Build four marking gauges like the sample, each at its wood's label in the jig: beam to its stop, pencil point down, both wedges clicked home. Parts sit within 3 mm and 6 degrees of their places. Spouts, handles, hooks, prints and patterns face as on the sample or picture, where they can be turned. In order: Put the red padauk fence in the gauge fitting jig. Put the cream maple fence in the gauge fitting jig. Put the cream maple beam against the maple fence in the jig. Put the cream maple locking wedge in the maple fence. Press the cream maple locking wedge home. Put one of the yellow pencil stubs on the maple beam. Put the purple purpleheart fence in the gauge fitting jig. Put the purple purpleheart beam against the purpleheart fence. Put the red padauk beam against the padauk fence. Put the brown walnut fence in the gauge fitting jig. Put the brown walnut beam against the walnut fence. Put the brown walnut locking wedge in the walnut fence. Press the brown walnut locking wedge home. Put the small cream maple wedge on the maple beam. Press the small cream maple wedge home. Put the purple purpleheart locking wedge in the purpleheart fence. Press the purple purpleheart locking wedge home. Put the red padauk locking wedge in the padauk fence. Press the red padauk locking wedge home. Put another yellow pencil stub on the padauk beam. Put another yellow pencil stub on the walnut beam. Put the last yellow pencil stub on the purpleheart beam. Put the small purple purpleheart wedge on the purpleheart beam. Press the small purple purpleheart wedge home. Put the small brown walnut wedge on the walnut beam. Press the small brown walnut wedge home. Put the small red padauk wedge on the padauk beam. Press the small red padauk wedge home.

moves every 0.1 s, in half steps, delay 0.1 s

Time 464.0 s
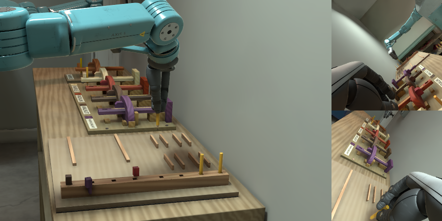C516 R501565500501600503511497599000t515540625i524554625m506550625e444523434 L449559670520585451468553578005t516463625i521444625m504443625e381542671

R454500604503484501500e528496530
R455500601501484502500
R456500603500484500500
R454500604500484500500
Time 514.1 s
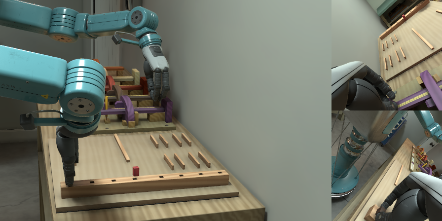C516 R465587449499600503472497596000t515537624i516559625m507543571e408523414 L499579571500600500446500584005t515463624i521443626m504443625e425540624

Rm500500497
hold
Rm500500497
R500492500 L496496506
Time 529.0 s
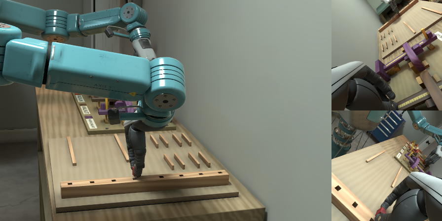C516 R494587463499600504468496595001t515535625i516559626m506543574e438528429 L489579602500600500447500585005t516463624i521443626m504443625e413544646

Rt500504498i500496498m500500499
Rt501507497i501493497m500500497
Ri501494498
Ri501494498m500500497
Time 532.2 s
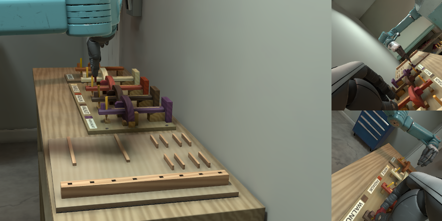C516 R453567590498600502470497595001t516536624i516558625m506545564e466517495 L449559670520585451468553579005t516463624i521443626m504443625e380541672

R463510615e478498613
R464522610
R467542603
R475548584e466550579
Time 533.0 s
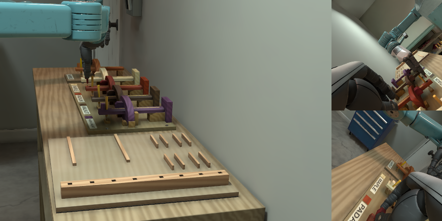C516 R443577621499600503471497596001t516536624i516558625m506545564e456525526 L449559670520585451468553579005t516463624i521443626m504443625e380541672

hold
hold
hold
R509502501508500499500 L509506490503498501500
R513504501515500500500 L519514477508496503500
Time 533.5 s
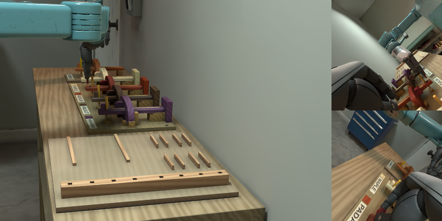C516 R443577622499600505471495595001t516536624i516558625m506545564e457526525 L449560670520585452467552579005t516463624i521443626m504443625e380541672

R511506500 L538526456516494508500
R506510500504500500500 L554536436524492512500
R503512501 L565544421530490514500e511512491
R502514499 L569550415532490515500e525508487
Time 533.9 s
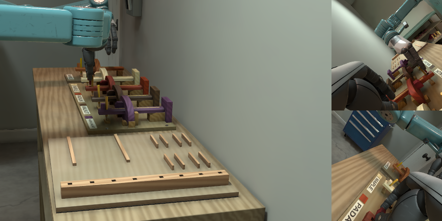C516 R445579622499599510471490595001t516536624i516558625m506545564e458529523 L459567658515593467459536584005t516463624i521443626m504443625e381544670

R500510500 L571552412532488515500
R500510500 L573550411530488516500
R502510499 L569548417530488516500
R502512499502498499500 L562542426528490514500
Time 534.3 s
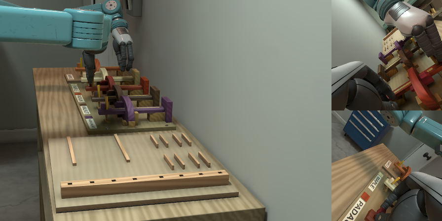C516 R445581622499599510471490595001t516536624i516558625m506545564e458530523 L473578641506599490450512586005t516463624i521443626m504443625e392546665

R502512499 L545532447520492511500
R503508501t501505499i501495499 L529520466511496506500
Rt500502500i500498500 L513510484505498502500
Rt500499500i500501500
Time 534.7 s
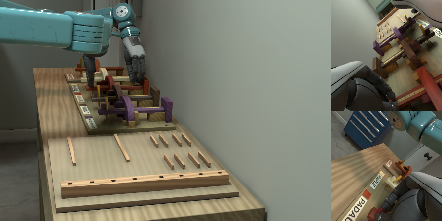C516 R445583622499599511470489595001t516535624i516558626m506545564e458531523 L480583633500600500446500584005t516463624i521443626m504443625e400546659

R500500500t500499500
Rt500498499i500502499
Rt500498500i500503500
Rt500496500i500504500
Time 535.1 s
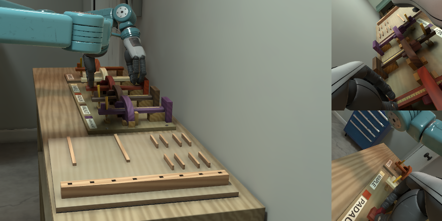C516 R445583622499599511470489595005t516533624i516560625m506545564e458531523 L480583633500600500446500584005t516463624i521443626m504443625e400546659

Rm500500502
Ri499503500
Rm500498505
Rm500499504
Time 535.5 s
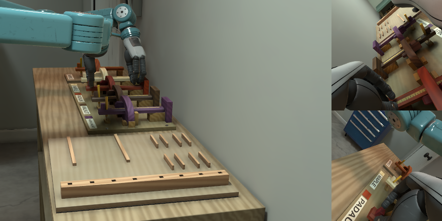C516 R445583622499599511470489595009t516530624i515564625m507544567e458531523 L480583633500600500446500584005t516463624i521443626m504443625e400546659

Rt500499500m500500502
Rm500500502
Rm500500502
hold
Rm500500502
R500496500m500500502
R500488500m500500502 L500502500
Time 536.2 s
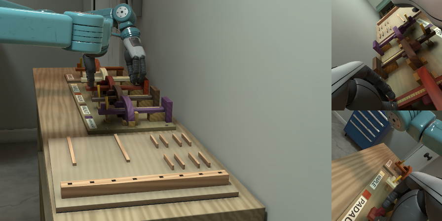C516 R445583622499599511470489595010t516529624i515565625m507543572e458531523 L480583633500600500446500584005t516463624i521443626m504443625e400546659

R498482505498500501500m500500502 L500506500
R495480513494500500500 L500512500
R491484519489500500500 L500512500
R489492520489500500500 L500510500
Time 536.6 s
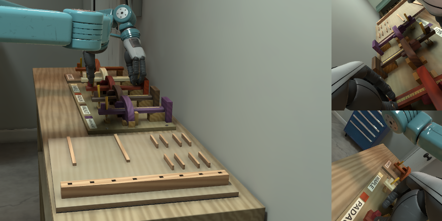C516 R445579623499600508470492595010t516529624i515565625m507543574e456529527 L480584633500600500446500584005t516463624i521443626m504443625e400546659

R492500516492500501500 L498508501
R495502509
R499506503 L499510503m500499501
R500508500 L499512503
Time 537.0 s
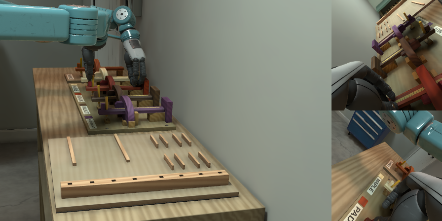C516 R443579626498600503470496595010t516529624i515565625m507543574e453528531 L480584633501600500446501584005t516463624i521443626m504444624e400547659

R502514499 L497516503m500498502
R503520497t499500500 L497520503t499500500
R503526497 L496524506
R503532497t499498501 L496528506m500497503
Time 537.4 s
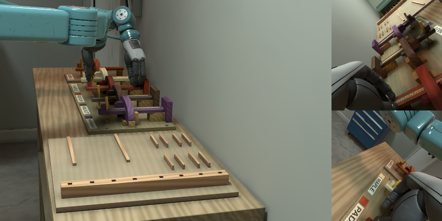C516 R443580625498600504470496595008t515531624i515565625m507543574e454529530 L480585633502600500446501584004t515463624i521443626m504445624e399547659

R504536498 L497530508
R504536498t499496502 L497532508m500496504
R503538501t499494502 Lm500495504
Rt499493502
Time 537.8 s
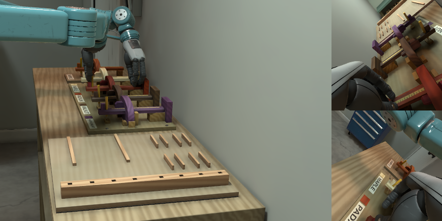C516 R443580625499600504470496595006t515533623i515565625m507543574e454529530 L480585633503600499446502584004t515464625i521443626m504445623e399547659

R503532503t499492502 L497530508m500494505
R503522503t500491503 L497526508
R502510504e501496502 L498518505m500493505
R502498504t500491502 L497510503
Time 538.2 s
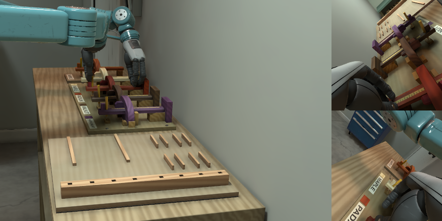C516 R443580625498600503470497595008t515531624i515565625m507543574e453529531 L480585633502600499446502584004t515464625i521443626m504445624e399547659

R502490504t500492502 L497504503m499492505
R501480502 L498498501
R501472502t500502499 L500490500m499493504
R500470500t500505498 L500480500
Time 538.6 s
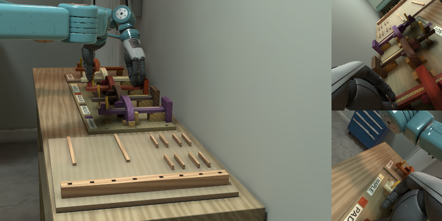C516 R443577626498600503470496595016t515523626i515565625m507543574e454526531 L480584633500600500446500584006t515463624i521443626m504442627e400546659

R500470500t500505498 L500476500m500499500
R500476500 L499480498m501504497
R500486500t500501500 L500488500m501505497
L500494500m500504497
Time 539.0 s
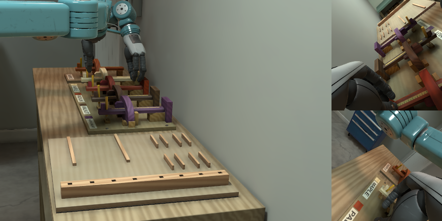C516 R443572626498600504470496595011t515528624i515565625m507543574e454524530 L480579633500600500446500584007t515463624i521443626m504440627e400544659

hold
hold
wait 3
L501502502
hold
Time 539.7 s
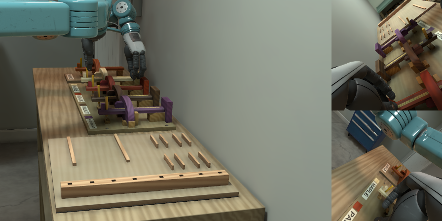C516 R443571626498600504470496595010t515528624i515565625m507543574e454524530 L480579633500600500446500584005t515463624i521443626m504443625e400544659

L500502500
hold
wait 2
R499488487500508500500 L486480502500498500500
R497472471502520499500t500497500i500503500 L467458505497494499500e469482530
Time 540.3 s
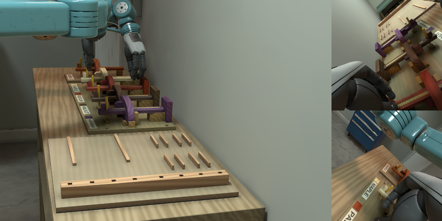C516 R443571625498600504472496596010t515528624i515565625m507543574e454523529 L479578633500600500446500584005t515463624i521443626m504443625e399544660

R491454443506538500500t500491500i500509500e537446428 L438426508497488497500e440476549
R485442422509554501500t500486500i500514500e539438408 L411410511494484496500t500503500i500497500m500497500
R482432410512562502500t500489500e531436407 L391420515494480496500t500508500i500492500m500492500
R481434413512560502500e515434422 L381444517491478495500t501513500i500487500m500487500
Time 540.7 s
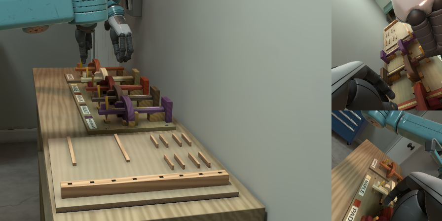C516 R441559611501600510506490599029t515517624i515578625m507543574e462511513 L462562635503600497437504578011t515466624i521440626m504440625e383539671

R485450433509548501500e504448448 L380462518491478495500t501516500i500484500m500484500
R489470457504532500500e500472474 L379468516491478495500t500515500i500485500m500485500
R494486481e500488489 L385472515494480496500
R498496494498504501500 L398474515494482496500
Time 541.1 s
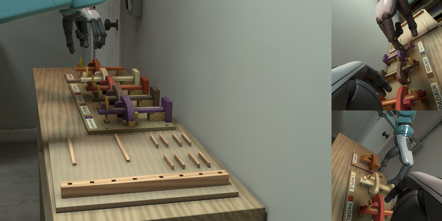C516 R439551601504599514530485594032t515514624i515579625m507543574e462504505 L438555639509599493426511566046t515483625i521422626m504422625e352530678

L424482510495486498500
L453488507497490497500
L477496503
hold
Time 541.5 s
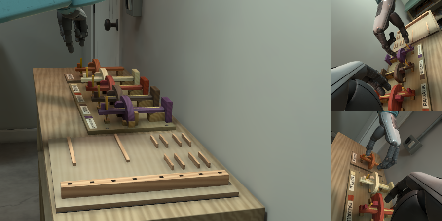C516 R439552601504599513530486594032t515514624i515579625m507543574e462503505 L427552640512599492422514560049t515485625i521421626m504421625e335518676

hold
hold
hold
hold
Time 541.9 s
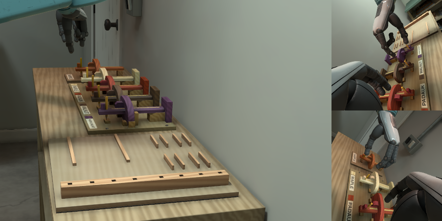C516 R439552601504599513530486594032t515514624i515579625m507543574e462503505 L427552640511599492422514560049t515485625i521421626m504421625e335518676

hold
hold
hold
hold
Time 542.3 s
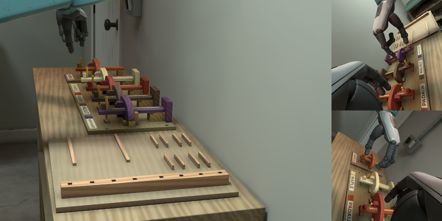C516 R439552601504599513530486594032t515514624i515579625m507543574e462503505 L427552640511599492422514560049t515485625i521421626m504421625e335519676

hold
hold
hold
hold
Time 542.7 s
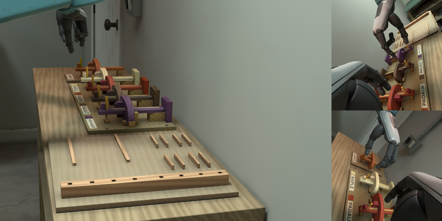C516 R439552601504599513530486594032t515514624i515579625m507543574e462503505 L427552640511599492422514560049t515485625i521421626m504421625e335519676

done
